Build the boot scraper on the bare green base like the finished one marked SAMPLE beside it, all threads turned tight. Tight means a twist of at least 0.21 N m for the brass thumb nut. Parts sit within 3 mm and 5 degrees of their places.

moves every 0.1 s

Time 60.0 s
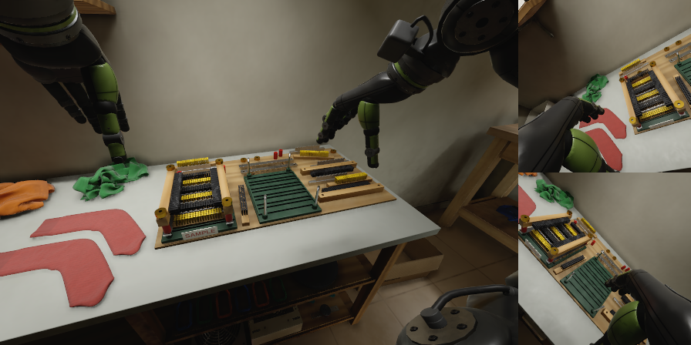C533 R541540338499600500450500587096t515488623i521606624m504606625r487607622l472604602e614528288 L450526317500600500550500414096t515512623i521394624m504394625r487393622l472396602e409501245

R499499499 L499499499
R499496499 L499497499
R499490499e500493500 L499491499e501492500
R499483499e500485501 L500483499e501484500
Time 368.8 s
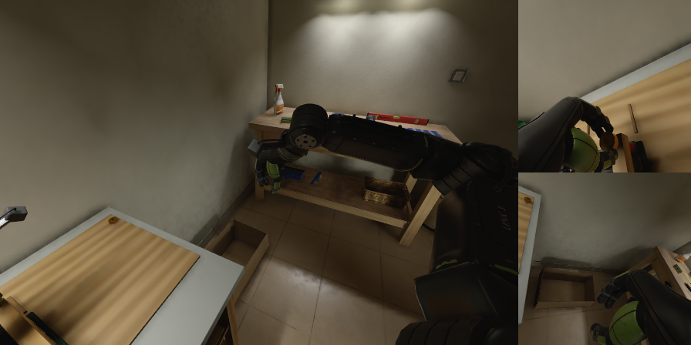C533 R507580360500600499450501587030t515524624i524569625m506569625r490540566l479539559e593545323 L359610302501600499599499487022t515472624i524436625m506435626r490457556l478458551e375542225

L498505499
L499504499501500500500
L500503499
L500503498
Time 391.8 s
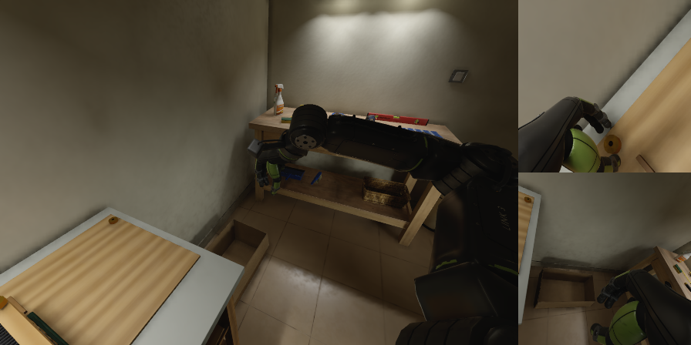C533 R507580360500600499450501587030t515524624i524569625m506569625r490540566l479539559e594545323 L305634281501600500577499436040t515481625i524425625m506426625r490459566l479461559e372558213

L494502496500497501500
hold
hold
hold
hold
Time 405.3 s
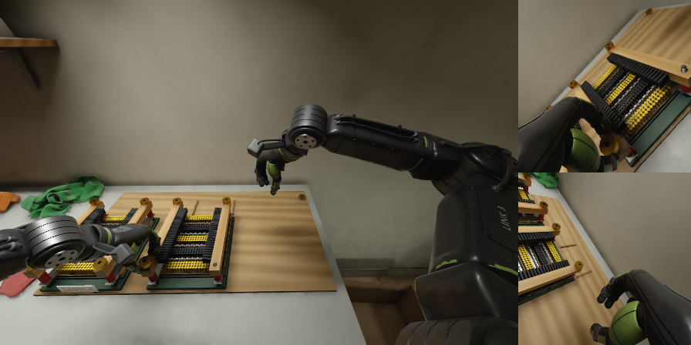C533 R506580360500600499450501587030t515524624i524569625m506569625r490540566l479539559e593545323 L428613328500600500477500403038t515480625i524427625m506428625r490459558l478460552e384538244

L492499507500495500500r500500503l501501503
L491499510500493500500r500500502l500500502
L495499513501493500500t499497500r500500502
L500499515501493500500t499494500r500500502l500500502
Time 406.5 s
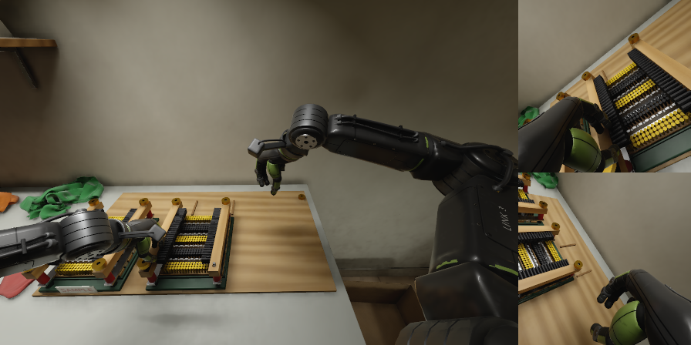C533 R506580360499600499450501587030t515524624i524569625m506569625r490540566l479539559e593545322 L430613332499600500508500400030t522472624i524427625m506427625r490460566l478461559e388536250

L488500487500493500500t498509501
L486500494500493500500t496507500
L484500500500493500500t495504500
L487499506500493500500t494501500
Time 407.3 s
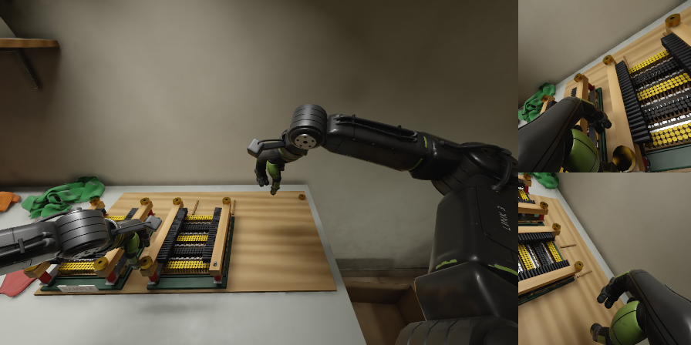C533 R506580360500600499450501587030t515524624i524569625m506569625r490540566l479539559e593545323 L422614335499600500530500405046t508487624i524427625m506427625r490460566l478461559e389538252

L512498508501492500500t506487499
L516498501500492500500t509490500
L518499494500493500500t511496501
L515500487500493500500t511504502
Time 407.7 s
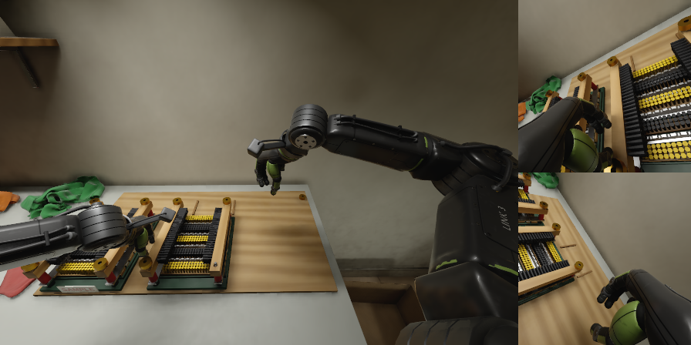C533 R507580360500600499450501587030t515524624i524569625m506569625r490540566l479539559e593545322 L426613336499600501541501409025t512467622i524427625m506427625r490460566l478461559e393537255

L509501482500493500500t508510502
L501501481500493499500t504515503
L494501482500493500500t499516502
L489501487499492500500t495514502
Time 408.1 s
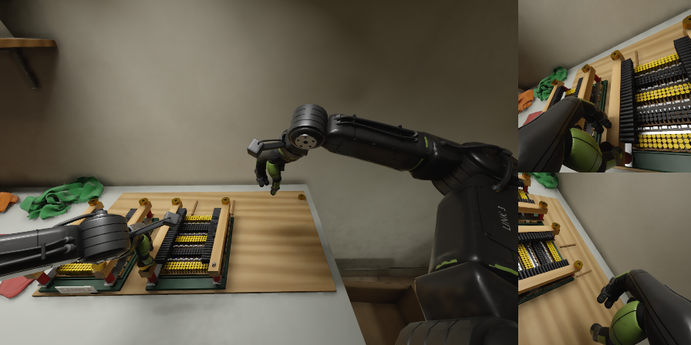C533 R506580360500600499450501587030t515524624i524569625m506569625r490540566l479539559e592545322 L427613329499600501550501413035t524477624i524427625m506427625r490460566l478461559e391536254

L485501493499492500500t494509501
L485500501500493500500t493504500
L486499507500493500500t494500500e503498503
L490498510500493500500t496495499
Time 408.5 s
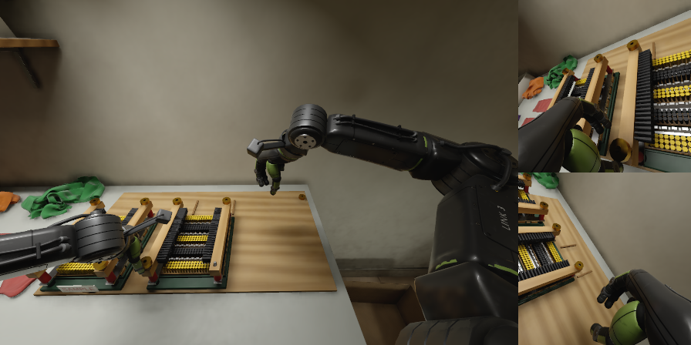C533 R506580360500600499450501587030t515524624i524569625m506569625r490540566l479539559e593545323 L421614330500600500560500420048t515490625i524427625m506427625r490460566l478461559e391536254

L495498512501493500500t498492500
L501498512501493500500t502489500
L507498511501493500500t507487500
L513499507500493500500t512488500
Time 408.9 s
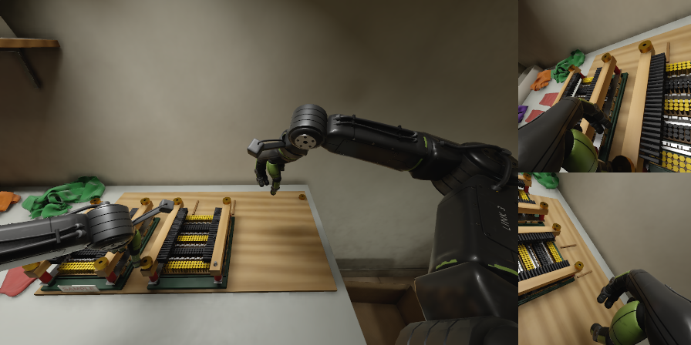C533 R506580360500600499450501587030t515524624i524569625m506569625r490540566l479539559e593545323 L420614334499600500568501427040t504482624i524427625m506427625r490460566l478461559e395537258

L518499501500493499500t514492500
L518500493500492499500t514501501
L516501486500492500500t509507502
L509501482500493500500t505511502
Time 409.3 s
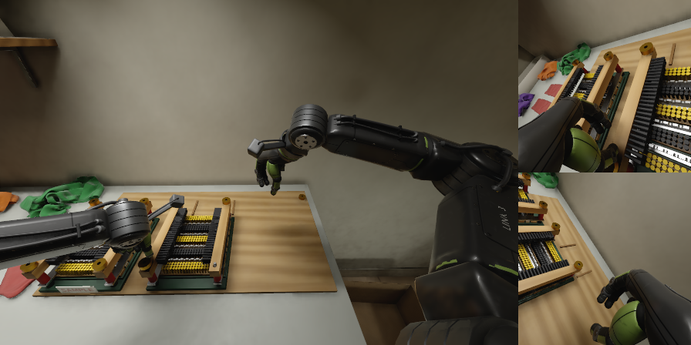C533 R507580360500600499450501587030t515524624i524569625m506569625r490540566l479539559e593545322 L425613333500600501576501435027t521468622i524427625m506427625r490460566l478461559e398537261

L502501481500493500500t499513502
L498501485500495500500t496512501
Lt495509501
Lt494505501
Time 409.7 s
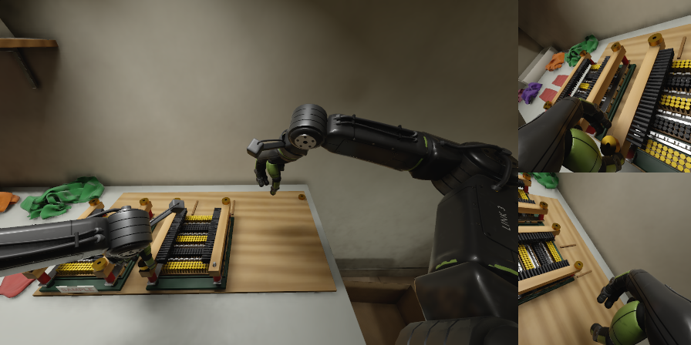C533 R506580360500600499450501587030t515524624i524569625m506569625r490540566l479539559e593545323 L425614328499600501580501441041t521482624i524427625m506427625r490460566l478461559e397537261

Lt495499500
Lt496496500
hold
Lt499497500
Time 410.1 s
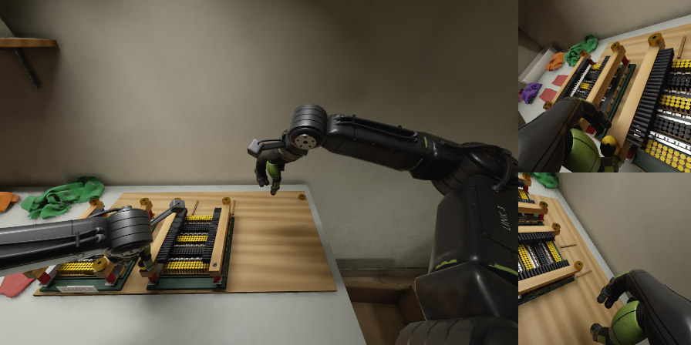C533 R506580360500600499450501587030t515524624i524569625m506569625r490540566l479539559e593545322 L426614328499600501580501441040t516482625i524427625m506427625r490460566l478461559e397537261

Lt499497499
hold
Lt499497499
hold
Lt499496500
L498498498500499500500
L493498495500497500500t499496500
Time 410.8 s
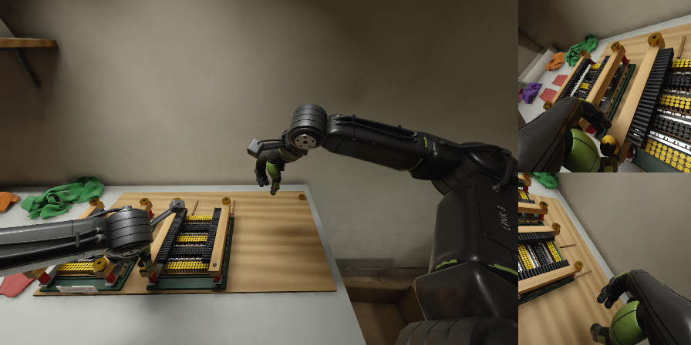C533 R506580360500600499450501587030t515524624i524569625m506569625r490540566l479539559e593545322 L426614328499600501581501441039t516481625i524427625m506427625r490460566l478461559e397537261

L487499494500495500500t498496500
L483499497500494500500t498494499e498498497
L483499503500494500500t498492499
L486499509500494500500
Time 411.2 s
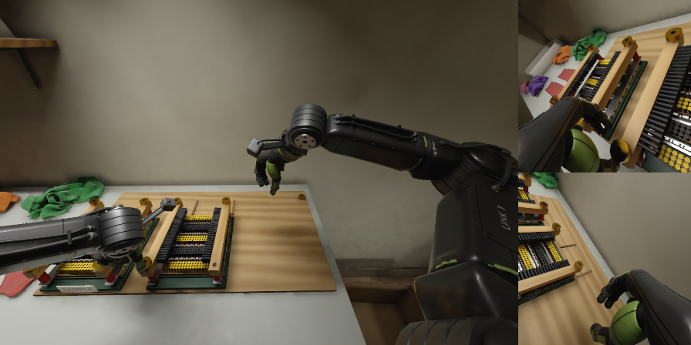C533 R506580360500600499450501587030t515524624i524569625m506569625r490540566l479539559e592545323 L420614327500600500585500448042t511484625i524427625m506427625r490460566l478461559e396536260

L492499512500493500500t504490499
L500499513501494500500t507491499
L507499511501494500500t509495500
L513499506500494500500t508501501
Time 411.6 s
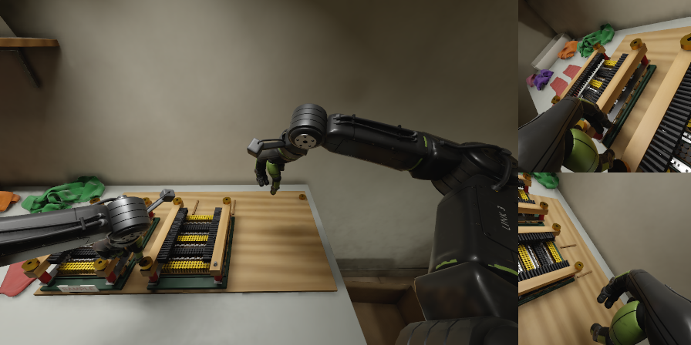C533 R506580360500600499450501587030t515524624i524569625m506569625r490540566l479539559e593545323 L419614332499600500590501456029t512470623i524427625m506427625r490460566l478461559e400538263

L516500500500494500500t507505501
L517500494500494500500t504509501
L515501488500494500500t502511502
L509501484500494500500t498513502
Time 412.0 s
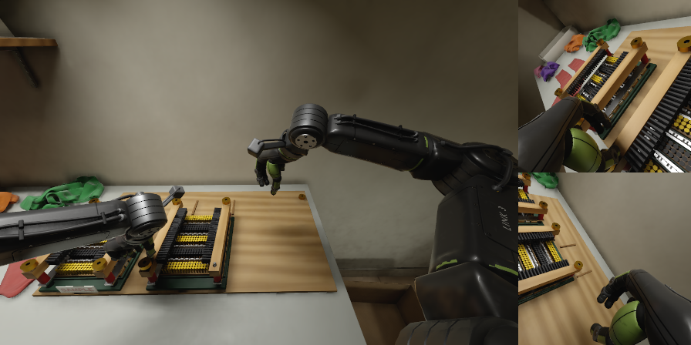C533 R506580360500600499450501587030t515524624i524569625m506569625r490540566l479539559e593545322 L424613331499600500594501465030t521472623i524427625m506427625r490460566l478461559e403538266

L503501482500494500500t496512502
L495500484500494500500t493508501
L489499487500494499500t493504500e495497495
L486499493500494499500t496498500
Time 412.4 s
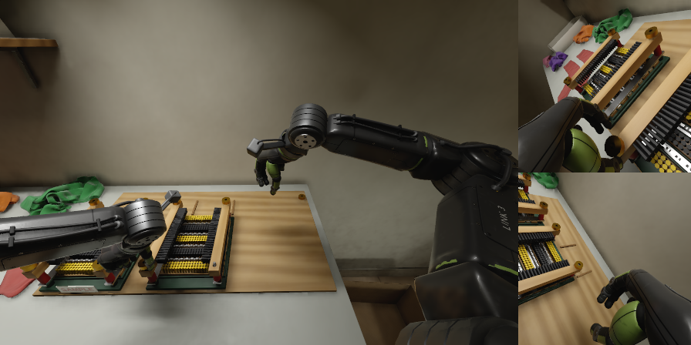C533 R506580360500600499450501587030t515524624i524569625m506569625r490540566l479539559e593545323 L423614325500600501596500473044t516486625i524427625m506427625r490460566l478461559e401537264

L484499499500494500500t497495499
L486499504500494500500t500493499
L488499508500494500500t502490499
L493498512500494501500t506488500
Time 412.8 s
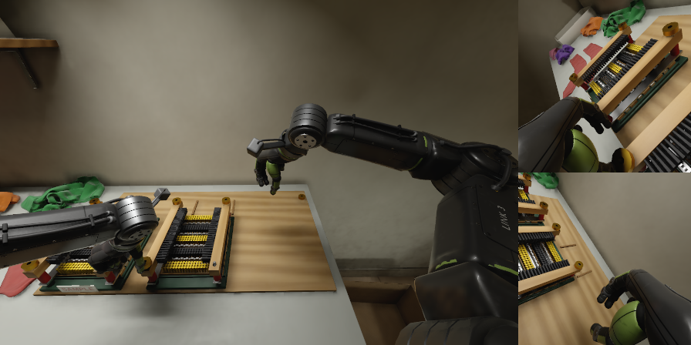C533 R506580360500600499450501587030t515524624i524569625m506569625r490540566l479539559e592545323 L418614326500600500598500482044t507486624i524427625m506427625r490460566l478461559e400538264

L501498513501494500500t510489500
L510499512501494500500t513492500
L516499507501494500500t513500501
L519500500500494500500t509506501
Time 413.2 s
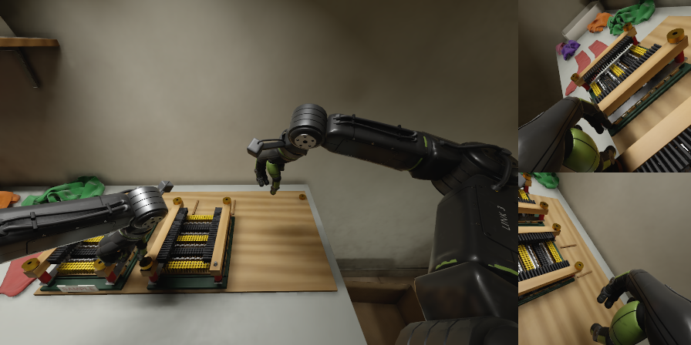C533 R506580360500600499450501587030t515524624i524569625m506569625r490540566l479539559e593545323 L419614331499600500599501490027t515468622i524427625m506427625r490460566l478461559e406540268

L518500494500494500500t505510502
L514500488500494500500t500511502
L508500484500494500500t496511502
L499500484500494500500t495507501e498497498
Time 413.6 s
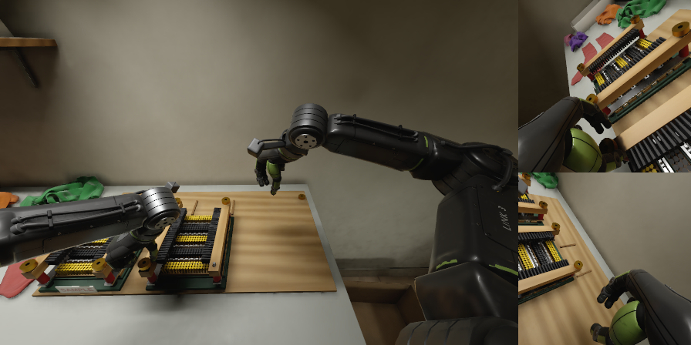C533 R506580360500600499450501587030t515524624i524569625m506569625r490540566l479539559e593545322 L425614328499600501600501499036t523478624i524427625m506427625r490460566l478461559e407540269

L496500485500494499500t494504500
L499499488500494500500t495501500
L504498494500494500500t495497500
L509498506500494500500t497496500
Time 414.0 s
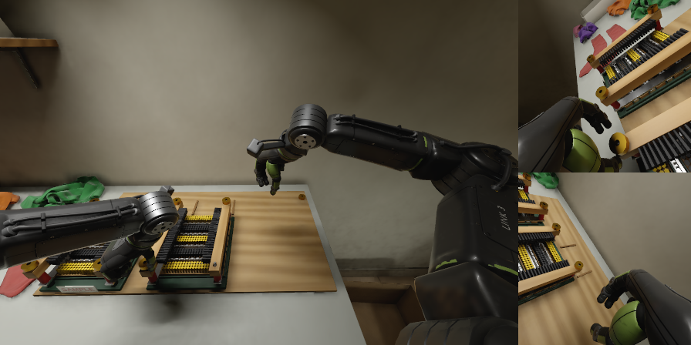C533 R506580360500600499450501587030t515524624i524569625m506569625r490540566l479539559e593545323 L425614323499600501600500510042t516484625i524427625m506427625r490460566l478461559e407540269

L509498514500495500500t499496500
L506499509
hold
hold
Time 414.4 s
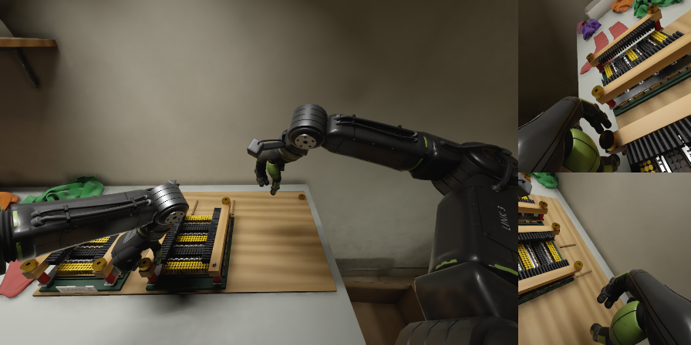C533 R506580360500600499450501587030t515524624i524569625m506569625r490540566l479539559e592545322 L428614326499600500599501514038t515480625i524427625m506427625r490460566l478461559e410541272

L498498498
Lt500494500i500509500m500508500
L499499499i500511500m500511500
L498499499t500494500i500506500m500505500
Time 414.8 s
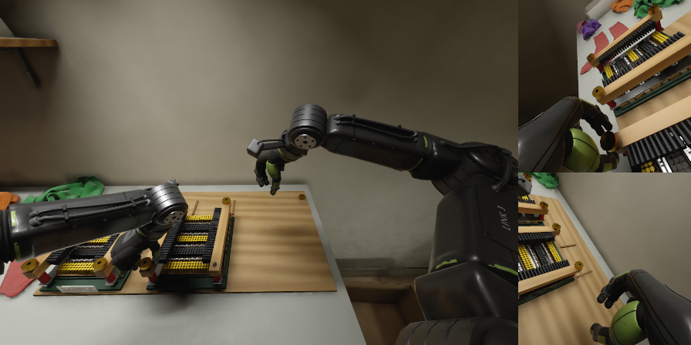C533 R506580360500600499450501587030t515524624i524569625m506569625r490540566l479539559e593545322 L427614327499600501599501514028t515476625i524433626m506433625r490460566l478461559e410541272

Lt500494500
Lt500496499i499503499m500502499
L500499498500501500500t502485495i498509497m500508497r500500498l501500499
Lt503474491i498515496m500514495r500500497l501500497
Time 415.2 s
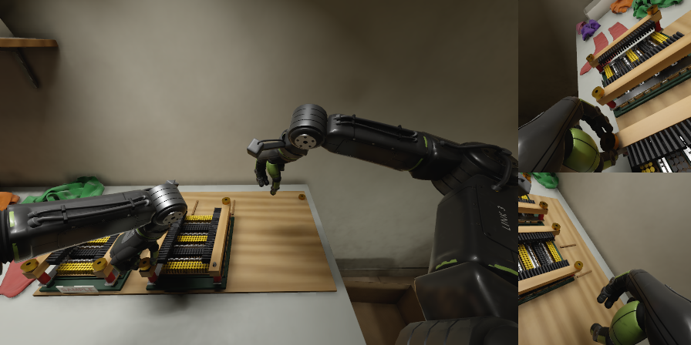C533 R506580360500600499450501587030t515524624i524569625m506569625r490540566l479539559e593545322 L427614326499600500599501513022t515472624i524435625m506435625r490460565l479461559e410541272

Lt502476492i498514496m500512496
L499499499500507500500t502480494i498511497m499509497r500500497l501500497
L500499499500528500500t502481494i498510497r500500497
L500499499500540500500t501483495i498509497m500507497l500500498e480487483
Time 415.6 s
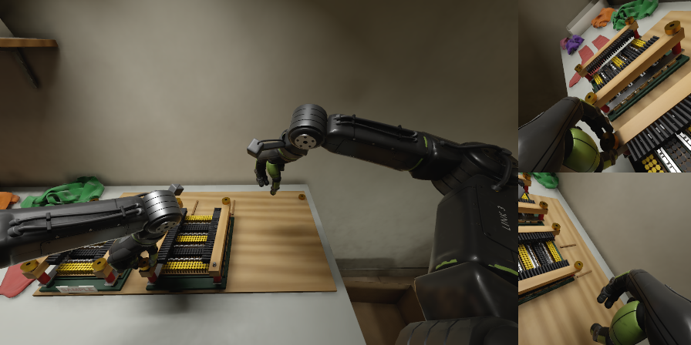C533 R506580360500600499450501587030t515524624i524569625m506569625r490540566l479539559e592545322 L427614327499600500599501486021t515472624i524436625m505436625r490460561l479460555e407540269

L500499498500526500500r500500497l500500498
L501499498500509500500t500485496i499508498l500500498
Lt500484495r500499497l500499498
Lt500485496m500506498l500499498
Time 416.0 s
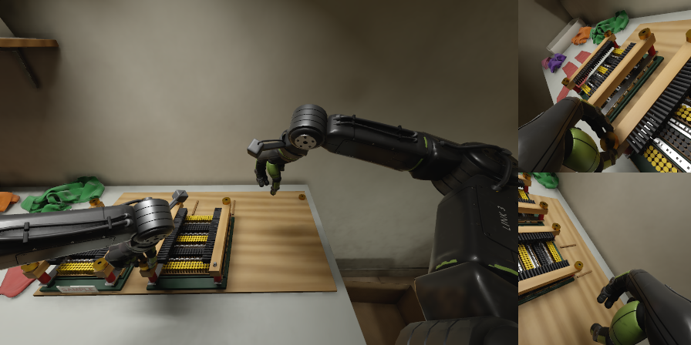C533 R506580360500600499450501587030t515524624i524569625m506569625r490540566l479539559e593545322 L427614327499600500596501471021t515472624i524436626m506436625r490460558l479460553e404537267

L500499498500507499500t500483495i498510497m500508497
L499499499500529499500t501482494i498511496m500509496r500499499l500499499
L499499498500549500500t501481494m500510496l500499499e472492472
L500499498501556500500t502480494r499499499
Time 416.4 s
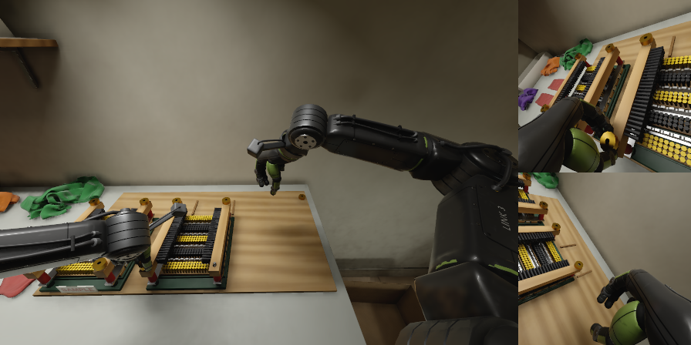C533 R506580360500600499450501587030t515524624i524569625m506569625r490540566l479539559e593545322 L427614327499600500576500435021t515472624i524436625m506436625r490459557l478459552e397535260

L501499498501550500500t502478493i498511497m499510496r499499499
L501499498500529500500i498512497m499511496
Lt501478493i497512496r500498499
L500499499500501499500t501480493
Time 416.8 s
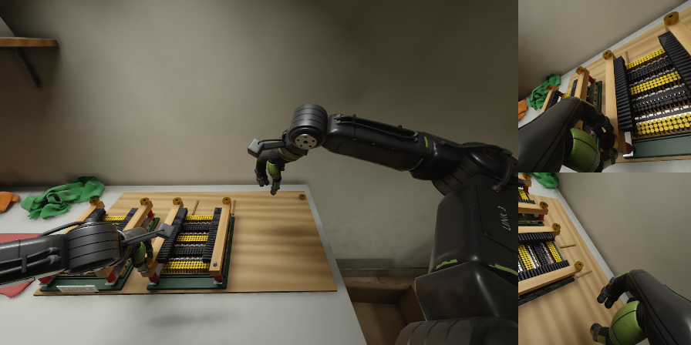C533 R507580360500600499450501587030t515524624i524569625m506569625r490540566l479539559e593545322 L428614327499600500538501408021t515471624i524436625m505436625r490457556l478458551e389536251

L500499498m500510496
Lt501481494
L500499498500505500500e499497498
L500499498500524500500e493496488
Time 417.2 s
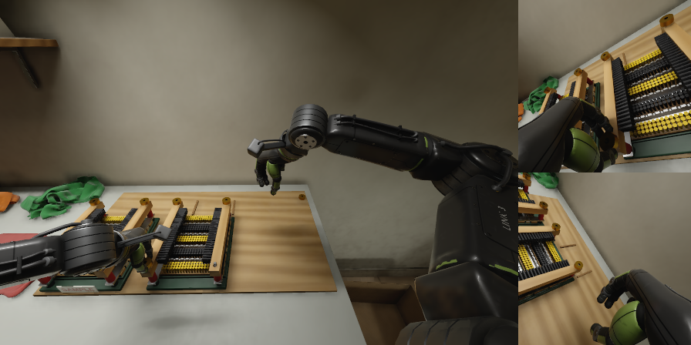C533 R506580360500600499450501587030t515524624i524569625m506569625r490540566l479539559e593545322 L428614327499600500530501405021t515471624i524436625m505436625r490457556l478458551e389536250

L501500498499540500500e490495483
L501499497500539500500e494493487
L500499498501533499500
L501499498500528499500
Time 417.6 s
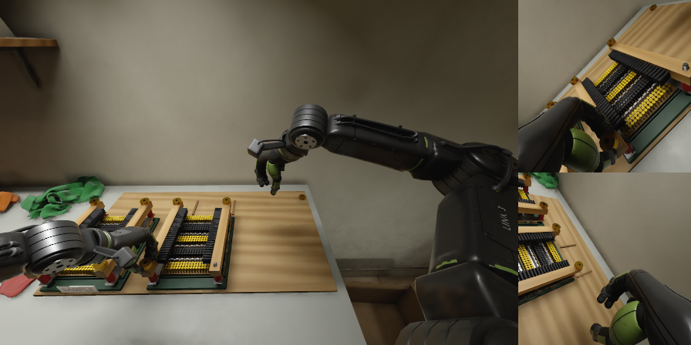C533 R507580360500600499450501587030t515524624i524569625m506569625r490540566l479539559e593545322 L428614326499600500476500403021t515471624i524436625m505436625r490457556l478458551e386533244

L501499499500527500500e492518496
L501499499501521500500t500480494m501510496
hold
hold
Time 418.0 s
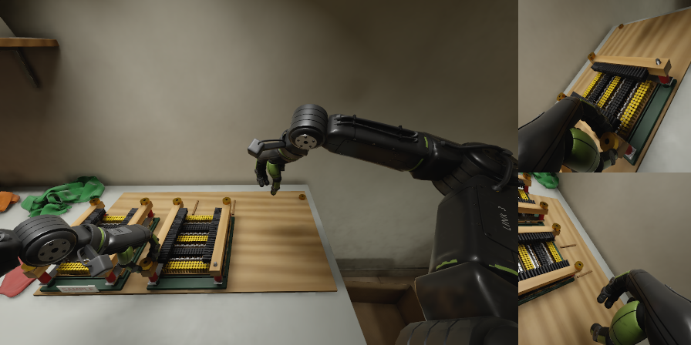C533 R507580360500600499450501587030t515524624i524569625m506569625r490540566l479539559e593545322 L428614327499600501454500411021t515472624i523437625m506436625r490457556l478458551e383539243

hold
L501498498500514500500e494526499
L501498498500526500500e492546500
L501499498500530499500t500478493i499510497e497547504
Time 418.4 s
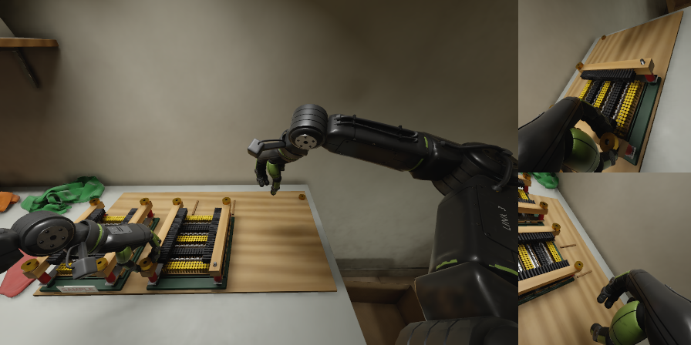C533 R507580360500600499450501587030t515524624i524569625m506569625r490540566l479539559e593545322 L428614327499600500434500425021t515473624i523437625m506436625r490457556l478458551e381548242

L501498498500534500500e505544511
L501498498500542500500e514541522
L501499498500546500500t498479493i499509497
L501499499501531500500t496480494m500509497
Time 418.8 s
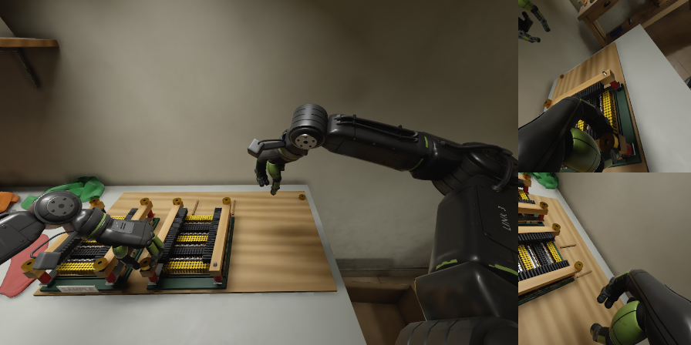C533 R507580360500600499450501587030t515524624i524569625m506569625r490540566l479539559e593545322 L428614326500600500403500475020t518473624i524438625m506437624r490457556l478458551e386564250

Lt495481494i499508498m500508497
L501498499500502500500i499507498m500507497
Lt493481494m500506497
Lt492482494i499506498
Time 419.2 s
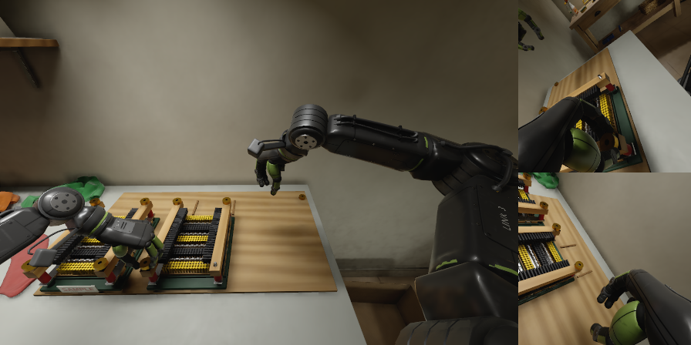C533 R507580360500600499450501587030t515524624i524569625m506569625r490540566l479539559e593545322 L428614326500600500402500479020t518473624i524438625m506437625r490457556l478458551e387565252

L501499500500504500500t492483494
L500499500500525501500m500506498
L500499500501547502500t492483494
L501499501501556501500t492481494i499508498m500508497
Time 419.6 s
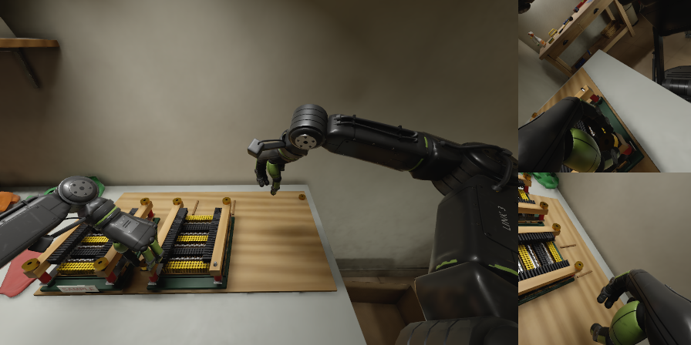C533 R507580360500600499450501587030t515524624i524569625m506569625r490540566l479539559e593545323 L428614326500600501403500525020t520472624i524437625m506437625r490457556l478458551e394565261

L501498501500555501500t490479493m500509497e552490544
L501498500500535501500i499510497
Lt485480493
L501498499t484482494m501507497
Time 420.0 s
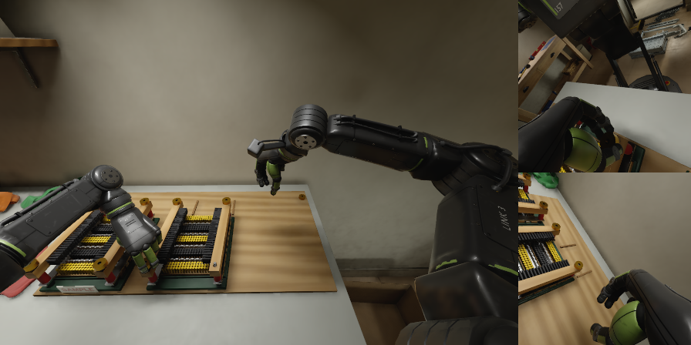C533 R506580360500600499450501587030t515524624i524569625m506569625r490540566l479539559e593545322 L428614326501600500421501561018t525470624i525437625m505438625r490457556l478458551e407563271

Lt484484494i498508497
Lt494489497i499506498m501505498
Lt496496499i500502499m501502499
Lt500501500i500499500m500499500
